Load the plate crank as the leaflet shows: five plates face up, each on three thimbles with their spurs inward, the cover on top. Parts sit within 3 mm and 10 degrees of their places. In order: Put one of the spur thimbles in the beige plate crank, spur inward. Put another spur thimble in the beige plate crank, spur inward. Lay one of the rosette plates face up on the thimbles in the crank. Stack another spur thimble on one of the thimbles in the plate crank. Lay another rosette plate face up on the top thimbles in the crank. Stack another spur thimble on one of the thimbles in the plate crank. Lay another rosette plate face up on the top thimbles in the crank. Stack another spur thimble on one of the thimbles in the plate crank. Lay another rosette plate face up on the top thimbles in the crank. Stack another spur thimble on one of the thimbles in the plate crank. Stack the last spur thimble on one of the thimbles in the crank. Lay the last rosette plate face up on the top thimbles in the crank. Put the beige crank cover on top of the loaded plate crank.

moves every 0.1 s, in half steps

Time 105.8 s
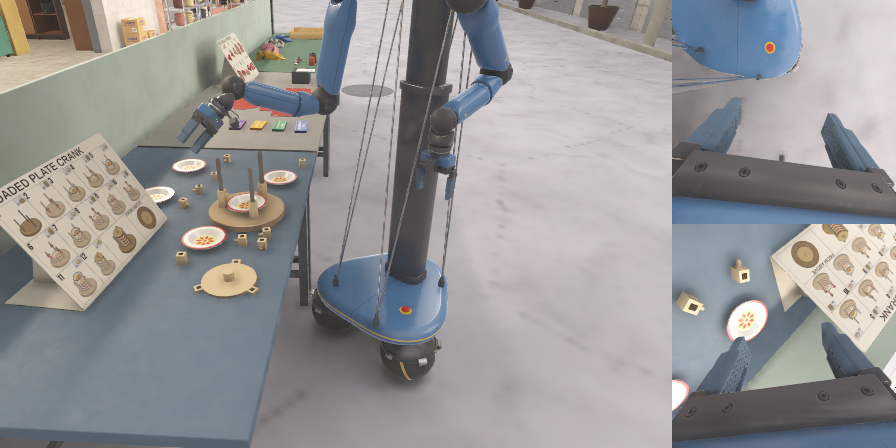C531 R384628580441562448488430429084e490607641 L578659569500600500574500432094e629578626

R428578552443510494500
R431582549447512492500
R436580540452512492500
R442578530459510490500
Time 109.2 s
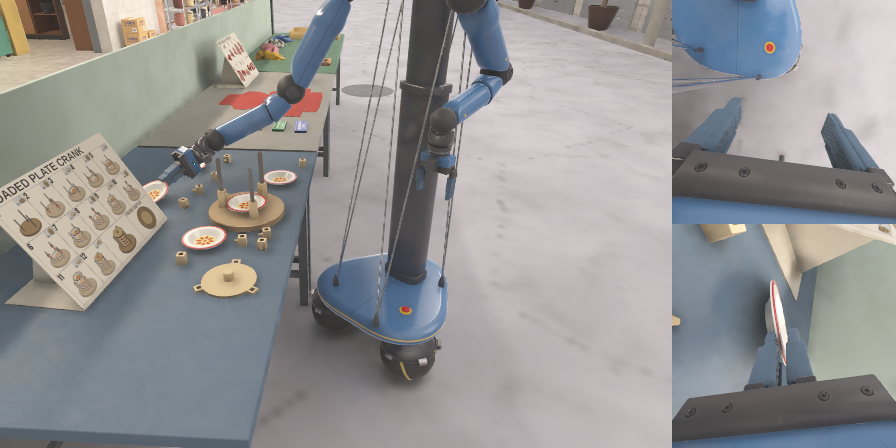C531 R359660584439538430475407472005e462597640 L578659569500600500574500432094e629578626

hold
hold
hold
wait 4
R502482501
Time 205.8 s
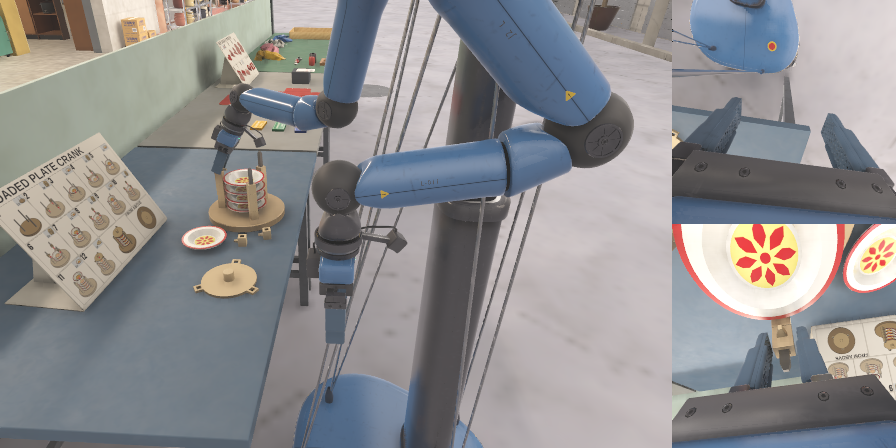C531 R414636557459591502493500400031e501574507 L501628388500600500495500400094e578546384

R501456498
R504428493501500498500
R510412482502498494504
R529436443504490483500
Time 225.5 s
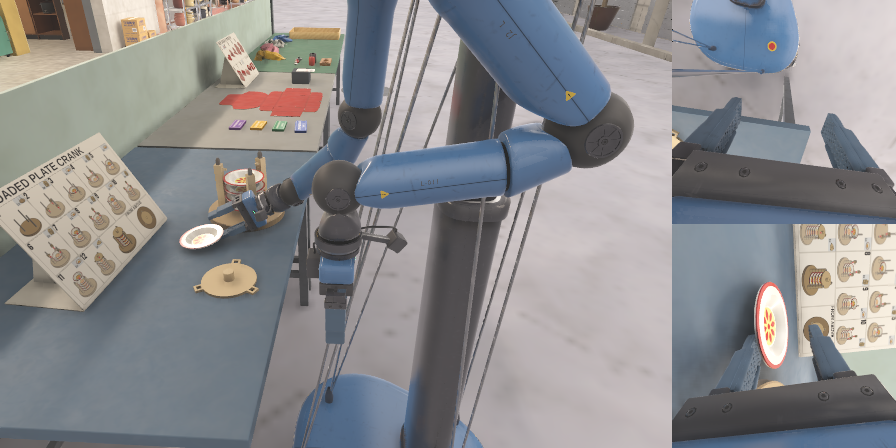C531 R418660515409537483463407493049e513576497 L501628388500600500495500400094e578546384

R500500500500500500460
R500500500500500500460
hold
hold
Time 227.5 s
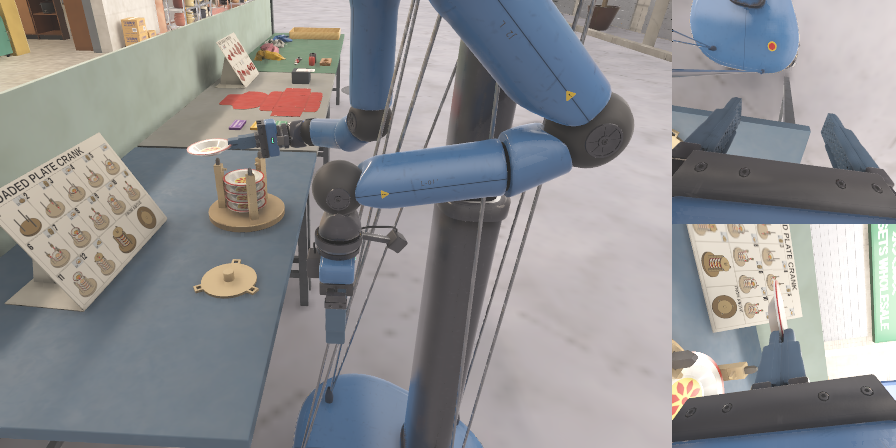C531 R429611544403507478493400500003e518576490 L501628388500600500495500400094e578546384

R590528577500506513500
R579534568501506511500
R553536546501504508500
R528534526
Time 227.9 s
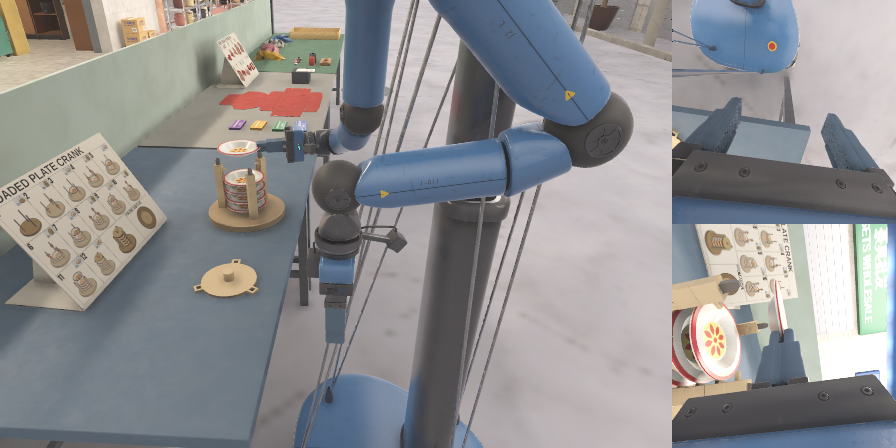C531 R444618557402500480500400500003e515576500 L501628388500600500495500400094e578546384

R511520509
hold
R501500498
hold
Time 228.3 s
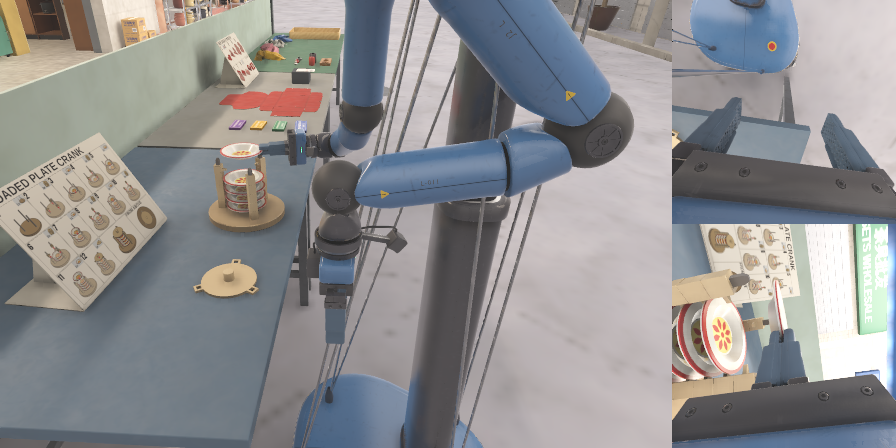C531 R445620557402500481500400500003e514576503 L501628388500600500495500400094e578546384

R500502500
R499518502
R499536502500502503500
R499544502
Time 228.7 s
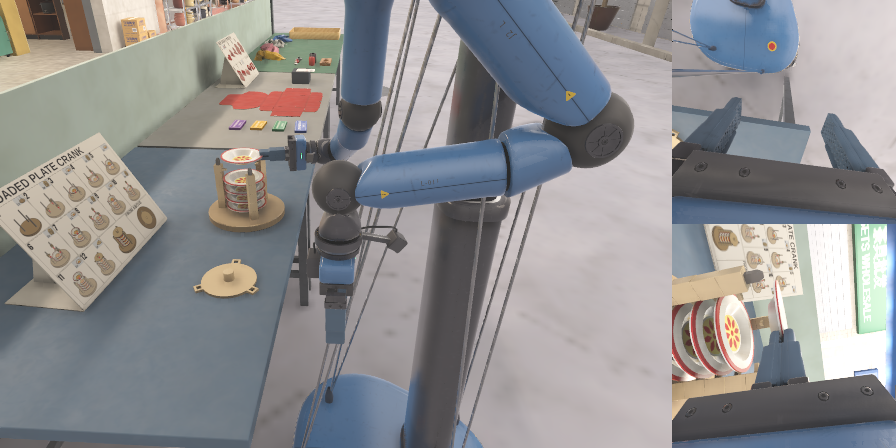C531 R445625557402499481501400500003e514575506 L501628388500600500495500400094e578546384

R500544503500500500500
R500534500
R501524498
R501520498
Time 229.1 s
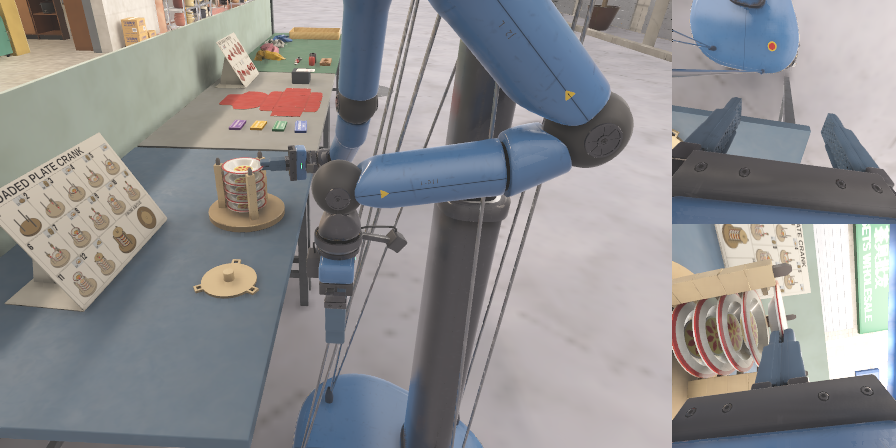C531 R445632558402499481501400500003e512574515 L501628388500600500495500400094e578546384

R500516500
R500510500
hold
hold
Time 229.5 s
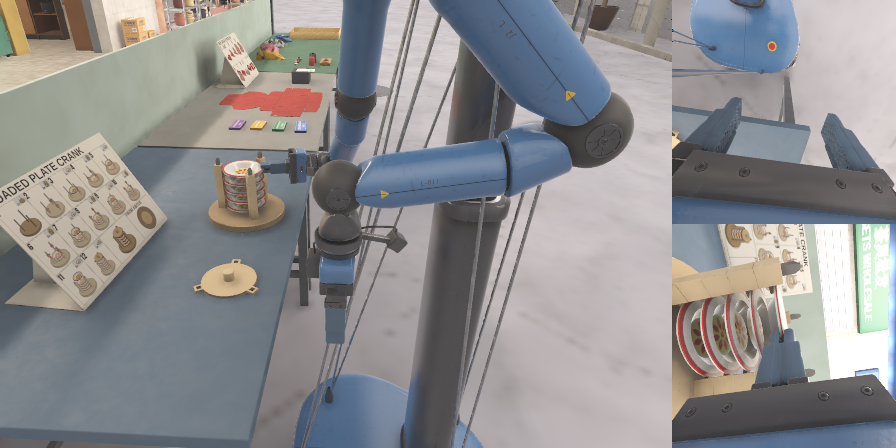C531 R445634558402499481501400500003e511573519 L501628388500600500495500400094e578546384

R500500500500500500514
hold
hold
hold
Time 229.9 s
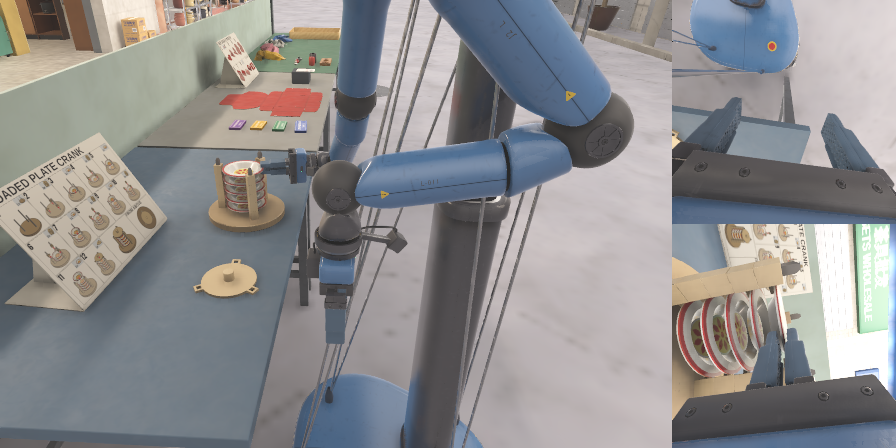C531 R445634558402499481501400500016e511573519 L501628388500600500495500400094e578546384

hold
hold
R503500500
R519500503
R536502504500498497500
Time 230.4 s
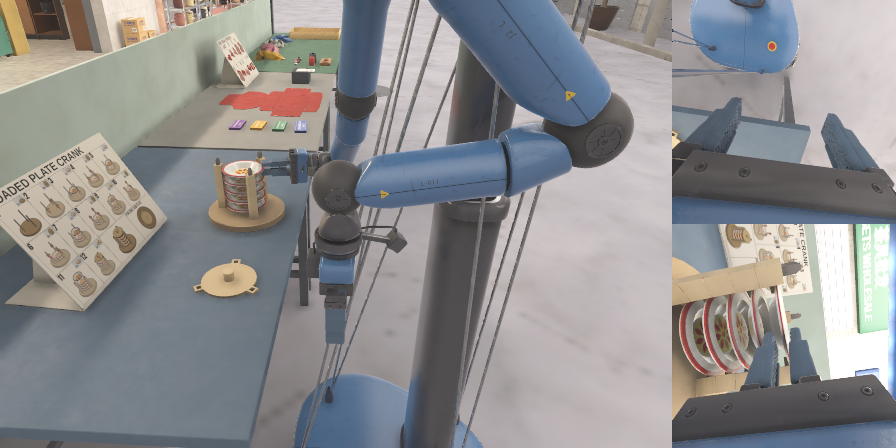C531 R446634558402499481501400500017e512573519 L501628388500600500495500400094e578546384

R557512488494494485500
R569526467489490470525
R552540437484486453500
R526546415482482443500
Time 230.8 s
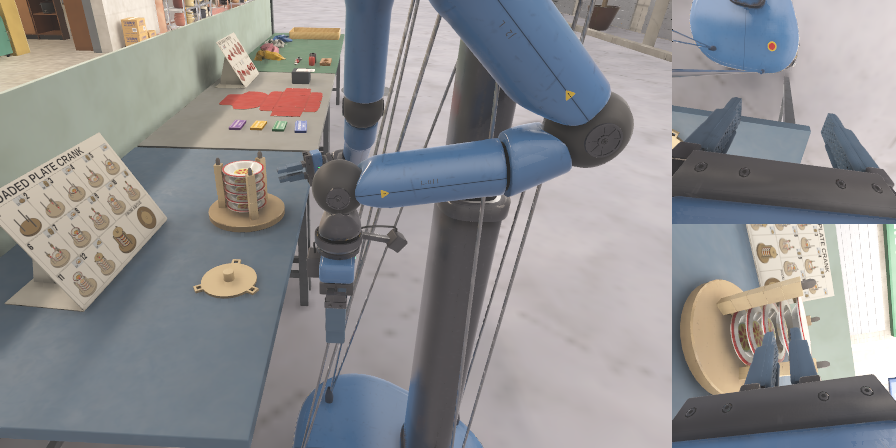C531 R458638554404514476485401505017e516575507 L501628388500600500495500400094e578546384

R498546399480478437500
R473542395479478431500
R459536396485478433500
R451526402489480439500
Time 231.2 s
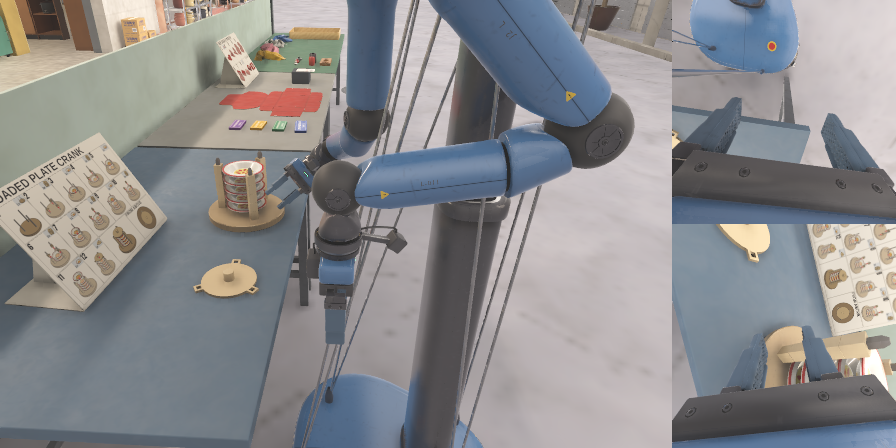C531 R456648531426552457438422512042e517576490 L501628387500600500495500400094e578546384

R452520408495484444500
R456514409502490450500
R461510406509494455500
R467508408516498462500
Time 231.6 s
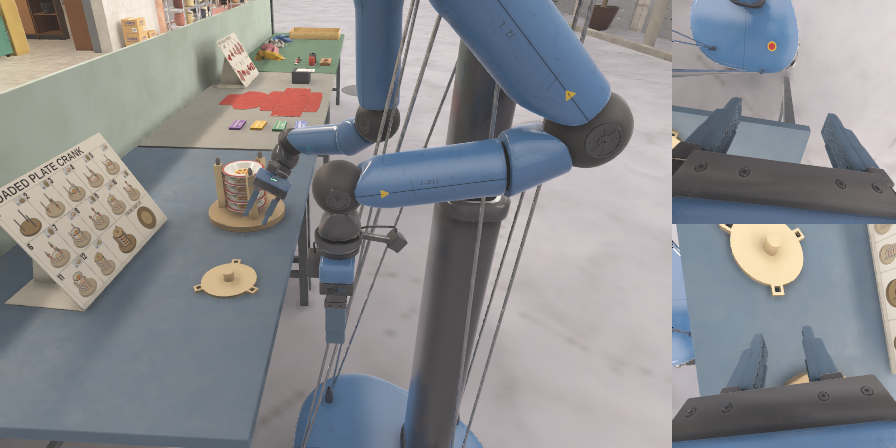C531 R445653508462578451409458504042e523576488 L501628388500600500495500400094e578546384

R472504412522502467500
R476504413526504469500
R481504414530506470500
R482502418535506474500
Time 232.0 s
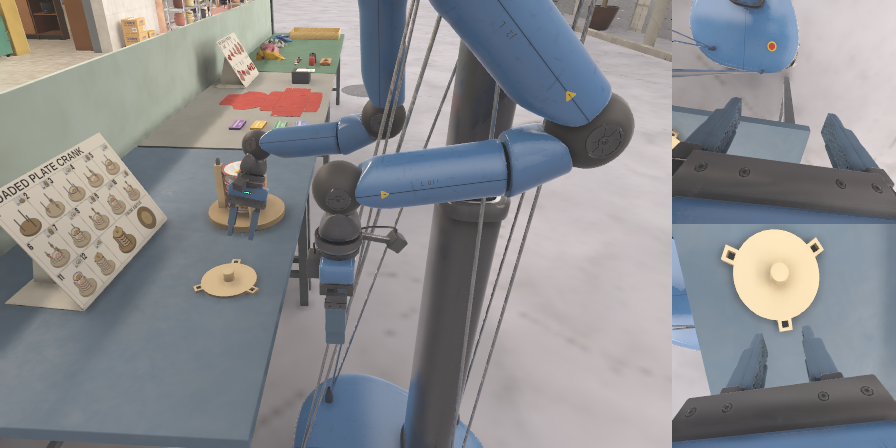C531 R440654492480592467402479501042e526576493 L501628388500600500495500400094e578546384

R482508415538506477500
R480520411539508475500
R486528429529506480500
R492532460516504490500
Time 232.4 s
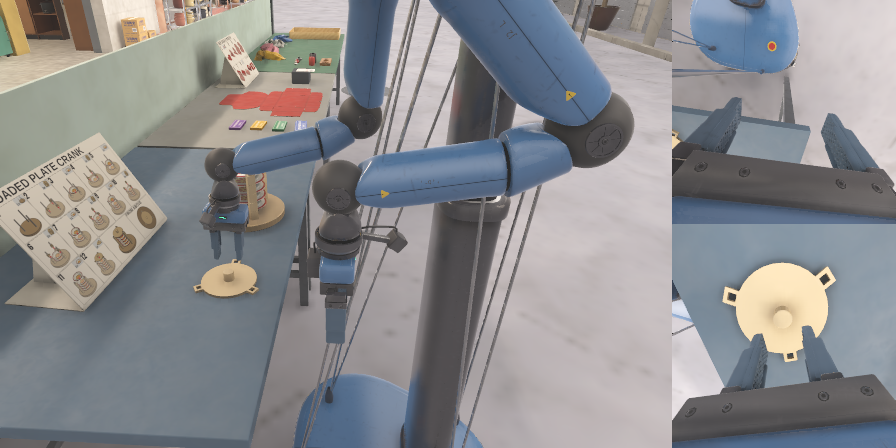C531 R436658472497600498400498503042e512576494 L501628388500600500495500400094e578546384

R500526484507502495500
R501510496
hold
hold
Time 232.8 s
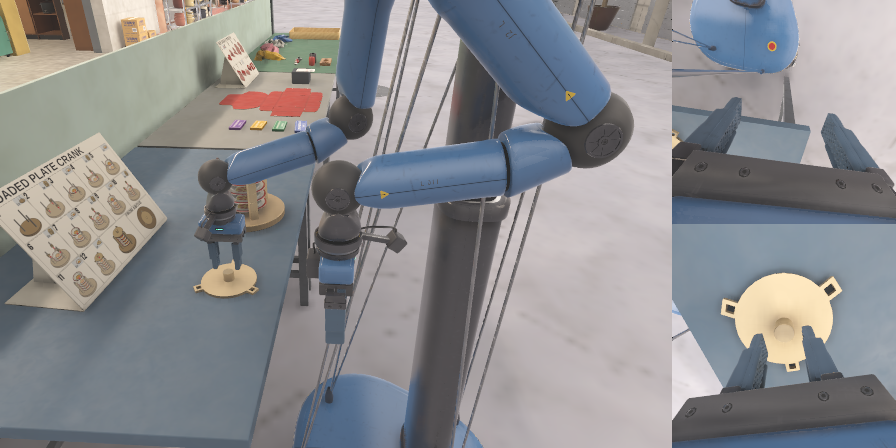C531 R436661470500600501400500504042e508576492 L501628388500600500495500400094e578546384

R500514500497500500500
R498528499
R498530499498498499500
R500526500
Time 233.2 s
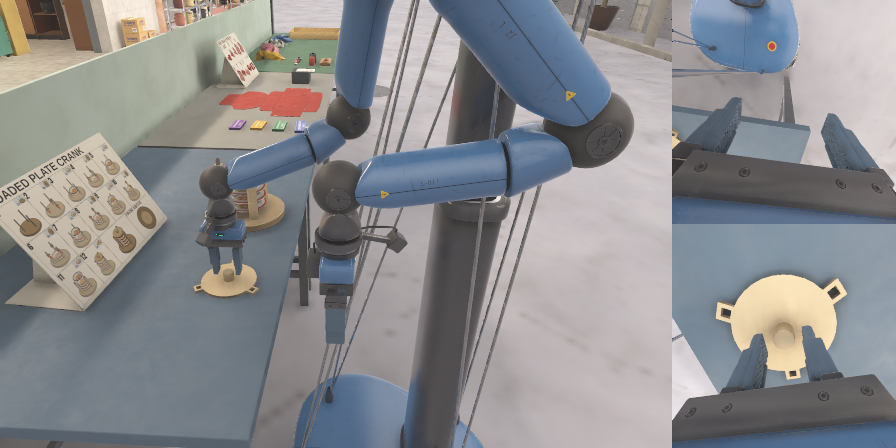C531 R436666470500600500400500503042e506576492 L501628388500600500495500400094e578546384

R500518500
R500510500
R500506500
hold
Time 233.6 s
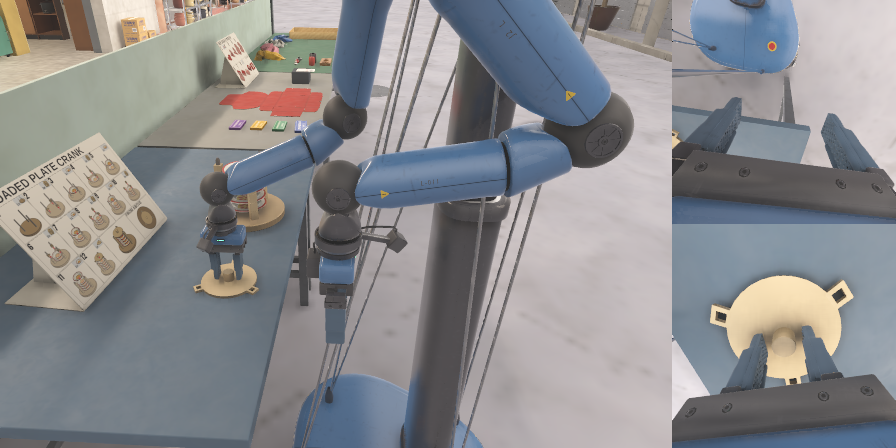C531 R436669470500600499400500503042e505575492 L501628388500600500495500400094e578546384

hold
R500498500500500500475
hold
hold
hold
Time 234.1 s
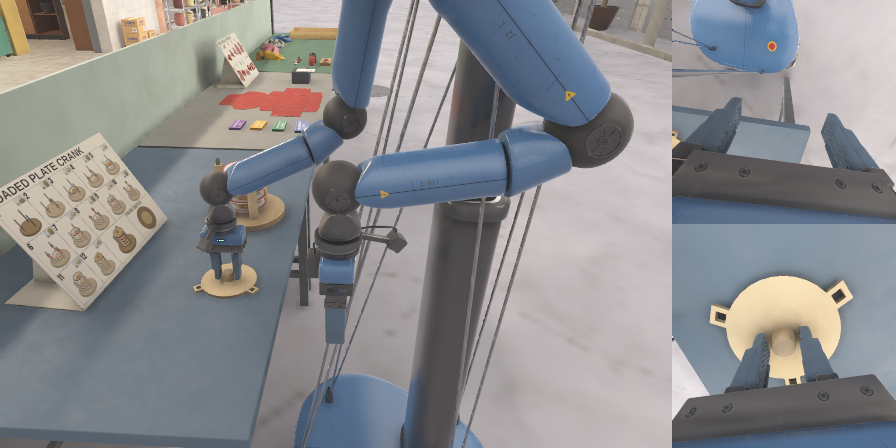C531 R436669470500600499400500503037e505575492 L501628388500600500495500400094e578546384

hold
hold
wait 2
R500482500500500500490
R502462501
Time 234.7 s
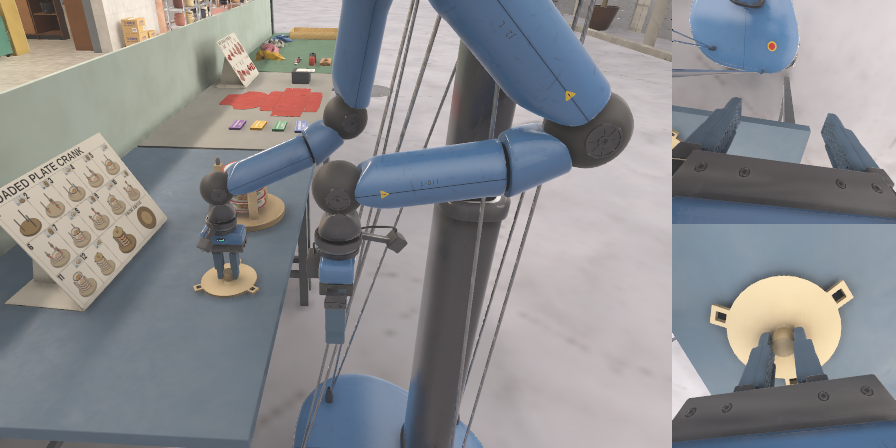C531 R436668470500600499400500503025e506576492 L501628388500600500495500400094e578546384

R498432509500496500500
R498410524500486500500
R498404550500470500500
R497410576503456500500
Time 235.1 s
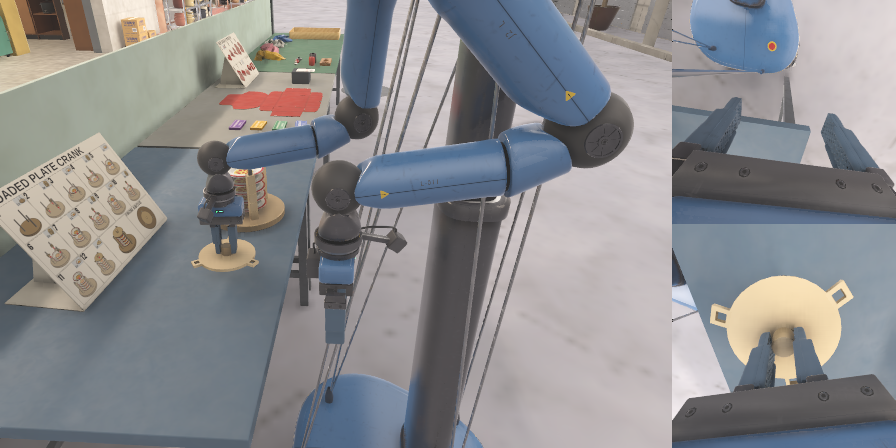C531 R436652474500600499400500495025e512576494 L501628388500600500495500400094e578546384

R493416593503448500500
R492420600503444500500
R494422601502444501500
R493426603502446501500
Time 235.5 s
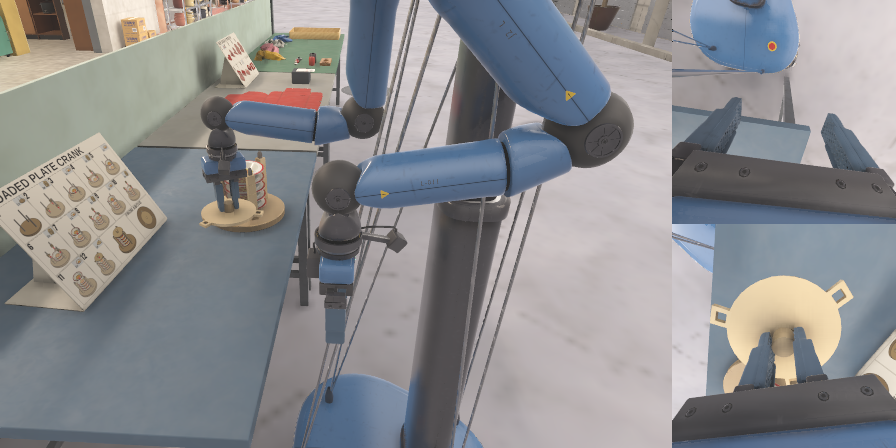C531 R435634494499600500410499457025e515576495 L501628388500600500495500400094e578546384

R493430606504448501500
R493432609506448502500
R493438611503446503500
R492446616503446500500
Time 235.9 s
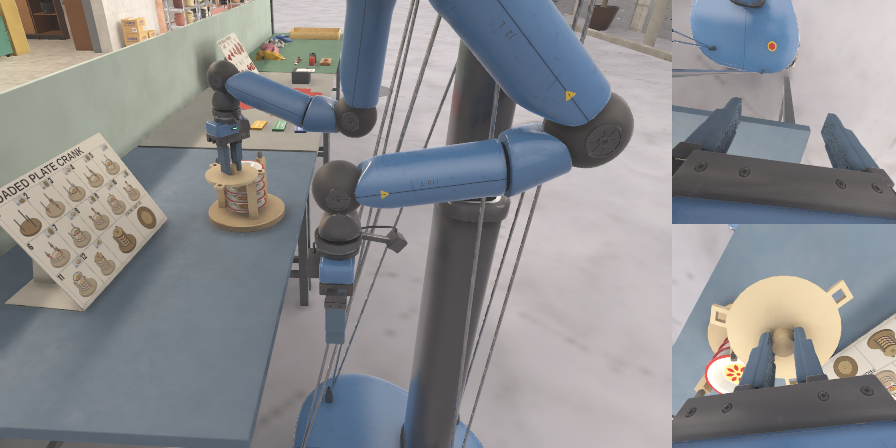C531 R433618520497600501437499422025e510576497 L501628388500600500495500400094e578546384

R494460620504442498500
R497476622503440497500
R499498617501442496500
R500516604499448494500
